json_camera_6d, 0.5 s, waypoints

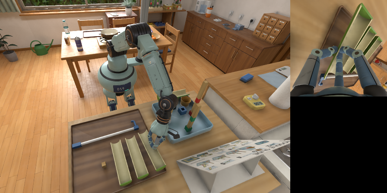R 46 254 735, -24 90 36, -87 -4 -48, 0, tips 0 -11 146, 6 4 146, -4 5 146. Base. Camera 773, 5 -72 -70
{"arm": {"position": [0.046, 0.254, 0.735], "rotation": [0.422, 0.427, -0.800, -0.875, -0.039, -0.483], "gripper": 0.000, "thumb": [0.000, -0.011, 0.146], "index": [0.006, 0.004, 0.146], "middle": [-0.004, 0.005, 0.146]}, "base": [0.000, 0.000, 0.000]}

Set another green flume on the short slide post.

{"arm": {"position": [0.048, 0.240, 0.721], "rotation": [0.422, 0.426, -0.800, -0.876, -0.037, -0.482], "gripper": 0.009, "thumb": [0.000, 0.005, 0.137], "index": [-0.014, -0.008, 0.131], "middle": [0.015, -0.008, 0.130]}, "base": [0.000, 0.000, 0.000]}
